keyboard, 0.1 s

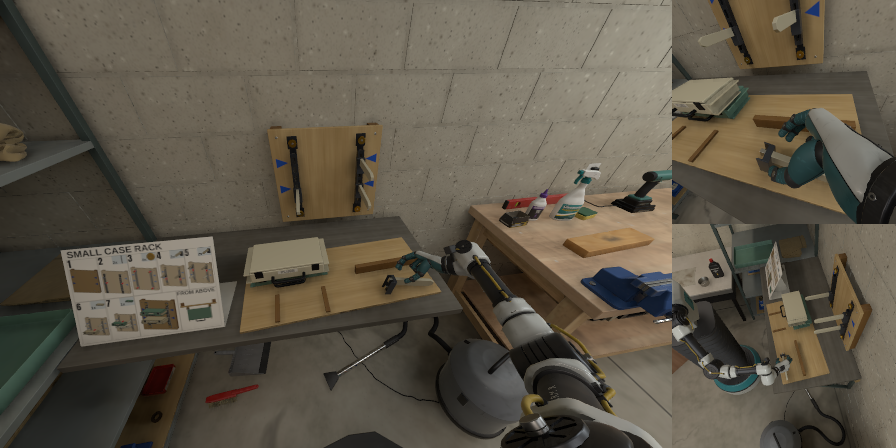R 239 606 543, -73 67 -14, -20 0 98, 48, tips 15 15 125, 24 78 125, 7 78 125, -10 40 66, -21 39 59. Base. Head -21 35. Camera 707, 0 58 81, 100 0 0

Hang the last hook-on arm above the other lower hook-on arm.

> a6 f5 s1
